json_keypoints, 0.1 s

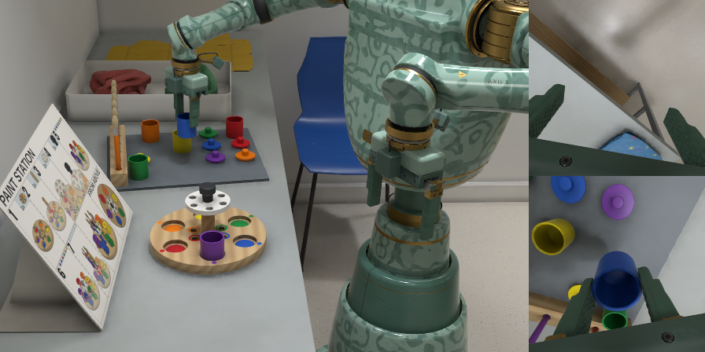R 366 -433 138, 2 0 -100, -18 98 -1, 46. L 409 369 272, 1 0 -100, 0 100 0, 110. Base. Camera 1137 1108 843, -49 -75 -45, -84 54 1
{"right": {"points": [363.4, -432.3, 257.6, 371.8, -465.5, 137.9, 359.9, -400.2, 137.3]}, "left": {"points": [408.2, 369.7, 392.2, 409.3, 434.5, 272.0, 409.3, 304.5, 272.3]}, "base": [0.0, 0.0, 0.000]}

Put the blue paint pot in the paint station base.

{"right": {"points": [373.8, -383.9, 279.7, 379.3, -414.0, 159.7, 372.5, -353.0, 159.7]}, "left": {"points": [408.6, 370.1, 391.9, 409.6, 434.8, 271.7, 409.6, 304.8, 272.1]}, "base": [0.1, -0.1, 0.000]}
